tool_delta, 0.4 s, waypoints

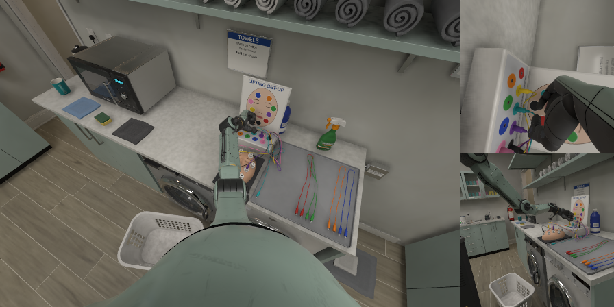R 140 740 753, 79 60 16, -18 -2 98, 6, tips 23 39 128, 24 74 131, 7 52 91, -13 49 80. Base. Camera 871, 0 80 61, 100 0 0

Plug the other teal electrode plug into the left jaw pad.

R453481462494512488498t500501500i500499500m500500499r500500499 B500500500
